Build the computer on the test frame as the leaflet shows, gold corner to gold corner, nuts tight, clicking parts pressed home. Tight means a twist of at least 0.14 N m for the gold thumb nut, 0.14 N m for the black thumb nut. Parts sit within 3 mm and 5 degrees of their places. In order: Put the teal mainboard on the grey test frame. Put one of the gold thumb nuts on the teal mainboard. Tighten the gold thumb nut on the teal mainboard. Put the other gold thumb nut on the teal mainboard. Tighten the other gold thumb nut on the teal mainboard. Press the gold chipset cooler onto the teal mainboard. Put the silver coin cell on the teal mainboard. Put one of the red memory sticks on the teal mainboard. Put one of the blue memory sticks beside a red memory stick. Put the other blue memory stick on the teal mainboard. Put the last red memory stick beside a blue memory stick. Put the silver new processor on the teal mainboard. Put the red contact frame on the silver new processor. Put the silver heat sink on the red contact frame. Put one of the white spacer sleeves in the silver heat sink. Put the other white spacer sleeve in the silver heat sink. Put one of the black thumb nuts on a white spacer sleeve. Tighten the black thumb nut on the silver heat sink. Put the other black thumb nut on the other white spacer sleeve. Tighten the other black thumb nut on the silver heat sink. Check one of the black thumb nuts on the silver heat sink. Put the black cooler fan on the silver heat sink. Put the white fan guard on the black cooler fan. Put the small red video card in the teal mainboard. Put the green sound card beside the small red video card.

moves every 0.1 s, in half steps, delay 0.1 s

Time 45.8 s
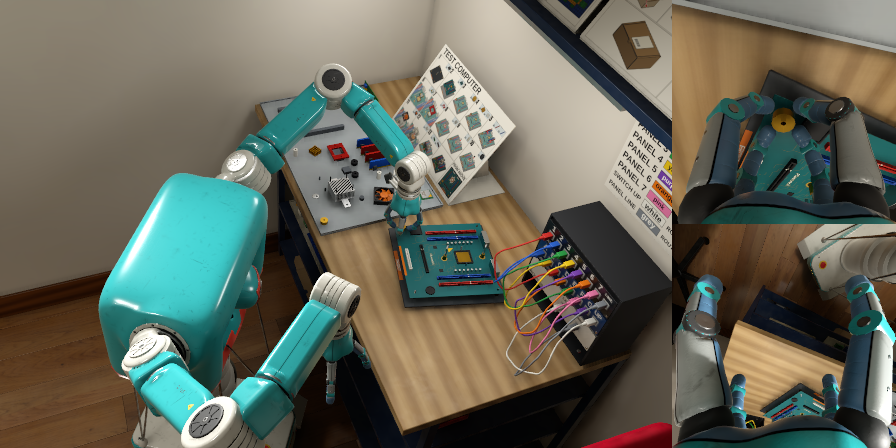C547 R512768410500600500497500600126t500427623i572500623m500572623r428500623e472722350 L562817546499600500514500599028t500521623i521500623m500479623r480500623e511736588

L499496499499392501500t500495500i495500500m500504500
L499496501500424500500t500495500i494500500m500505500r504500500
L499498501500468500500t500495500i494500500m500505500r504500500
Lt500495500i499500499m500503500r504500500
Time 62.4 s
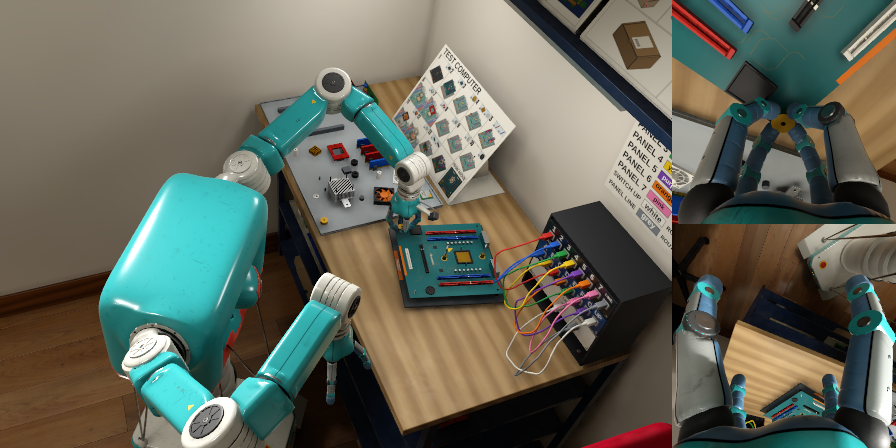C547 R512768410500600500497500600126t500427623i572500623m500572623r428500623e472722350 L562817545499600499493499400014t500513622i514500623m500486623r487500623e511741591

L499496504501610499500e499500501
L499496504500610500500
L499496504500610500500
L499496504499610499500
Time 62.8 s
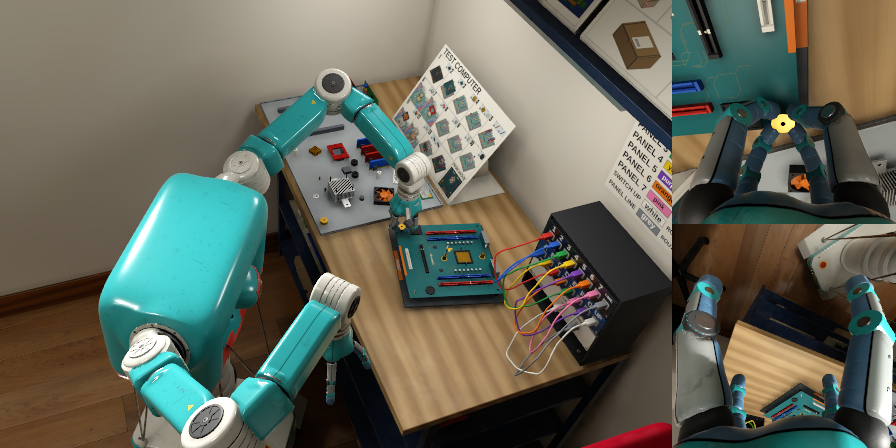C547 R512768410500600500497500600126t500427623i572500623m500572623r428500623e472722350 L562817545499600500422499438014t500513622i514500623m500485623r487500623e511742591

L499496504499610499500
L500496503500608500500e500500500
L500496503501608499500
L499496501501608499500
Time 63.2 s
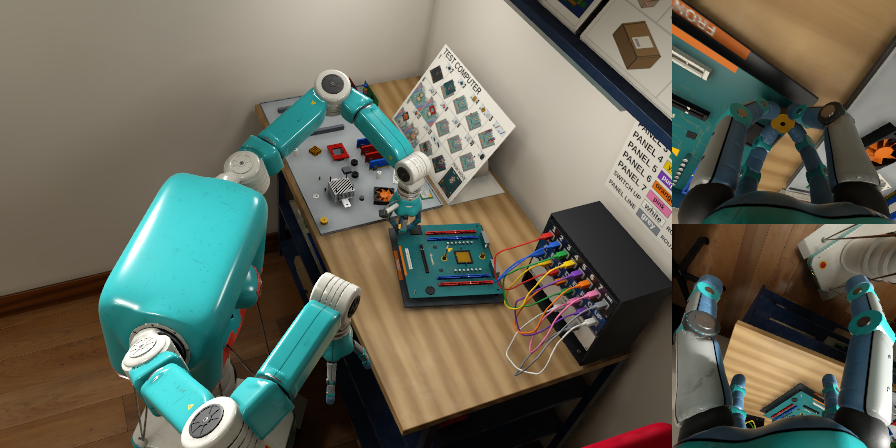C547 R512768410500600500497500600126t500427623i572500623m500572623r428500623e472722350 L562817545499600499401499516014t500513622i514500623m500486623r487500623e511743592

L499496501500578500500
L499496501500534500500
hold
hold
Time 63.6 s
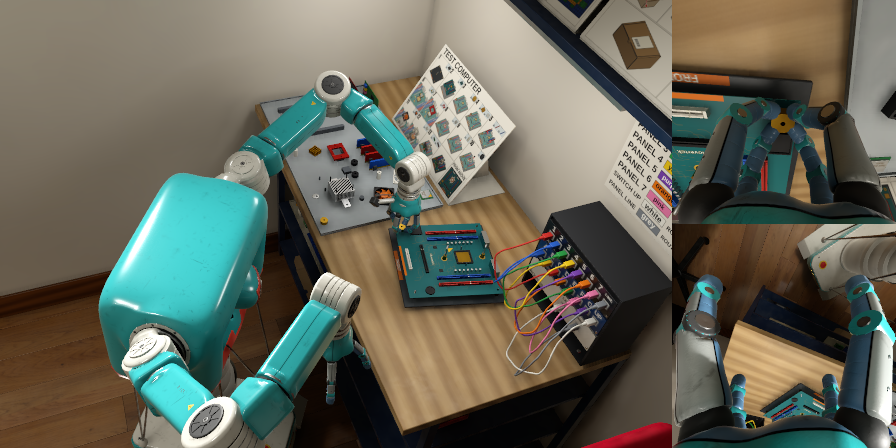C547 R512768410500600500497500600126t500427623i572500623m500572623r428500623e472722350 L562817546499600500418499557014t500513622i514500623m500486623r487500623e511744592

Lt500485491i476500485m500524485r525500485
Lt500496498i494500497m500506497r507500497
Lt500501500i501500500m500499500r499500500
Lt500502500i502500500m500498500r498500500
Lt500503500i502500500m500498500r497500500
Lt500505500i504500500m500497500r494500500
